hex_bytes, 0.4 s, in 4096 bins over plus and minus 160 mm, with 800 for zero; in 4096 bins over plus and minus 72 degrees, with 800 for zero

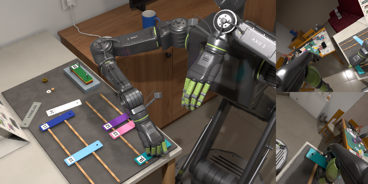R 1 1094 927, -1 100 0, 60 1 -80, 28, tips 16 18 106, 16 77 107, 6 44 74, -10 40 66, -22 39 59. L 133 754 855, 0 100 0, 67 0 74, 96, tips 15 12 123, 21 -106 124, 4 -106 125, -13 -107 122, -28 -104 102. Base. Camera 1945, -4 65 76, 100 6 0

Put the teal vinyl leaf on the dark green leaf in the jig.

800800800800800800CA480E84380080C7A8800800800800800800800800800800800800800800800800000800800800800800800800800800800800800800800800800800800
